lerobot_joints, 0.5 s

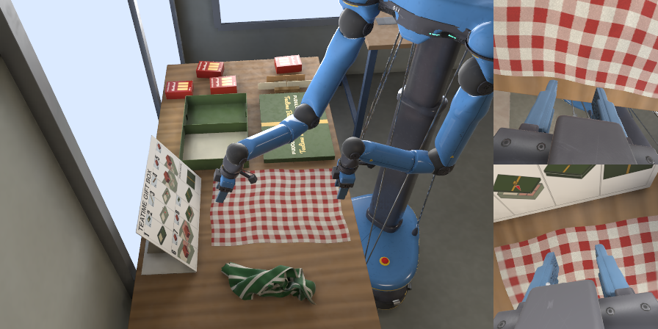R joints 6 28 73 -12 -85 37, 651 -325 91, 24 -24 -94, -70 -72 0, 52. L joints -44 -4 115 0 -107 -1, 328 -20 80, 6 -6 -100, -70 -72 0, 49. Torso joints 740. Base. Camera 1256 518 1397, -44 -50 -75, -72 70 -4
{"right_j1.pos": 6.2, "right_j2.pos": 27.7, "right_j3.pos": 72.8, "right_j4.pos": -12.2, "right_j5.pos": -84.9, "right_j6.pos": 37.3, "right_grip.pos": 55, "left_j1.pos": -43.6, "left_j2.pos": -3.7, "left_j3.pos": 115.4, "left_j4.pos": -0.1, "left_j5.pos": -106.7, "left_j6.pos": -0.7, "left_grip.pos": 52, "t1.pos": 740.3, "forward.pos": 0.0, "left.pos": 0.0, "turn_left.pos": 0.0}

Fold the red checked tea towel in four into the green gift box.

{"right_j1.pos": 7.5, "right_j2.pos": 28.0, "right_j3.pos": 70.9, "right_j4.pos": -11.8, "right_j5.pos": -82.7, "right_j6.pos": 36.5, "right_grip.pos": 52, "left_j1.pos": -43.7, "left_j2.pos": -3.7, "left_j3.pos": 115.5, "left_j4.pos": -0.1, "left_j5.pos": -106.5, "left_j6.pos": -0.6, "left_grip.pos": 52, "t1.pos": 740.3, "forward.pos": 0.1, "left.pos": 0.2, "turn_left.pos": 0.0}
